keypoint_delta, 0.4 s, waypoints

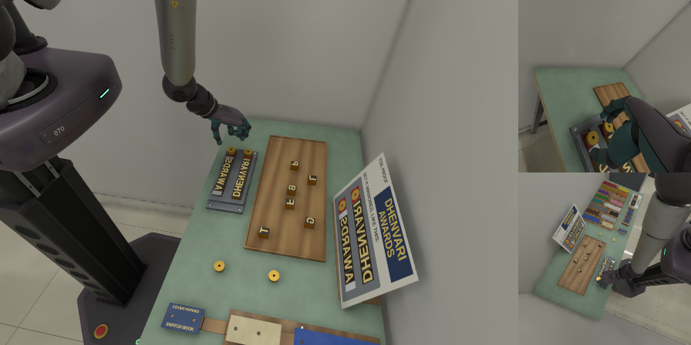R -80 519 624, 1 100 0, 91 -1 41, 53, tips 15 12 125, 25 80 126, 6 80 125, -10 42 59, -22 40 53. Base. Camera 610, 1 73 68, 100 -1 0

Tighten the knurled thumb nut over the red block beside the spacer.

R488418525501500487502500514t500497500i499504500m501504500r500498506l501499505 B500500500
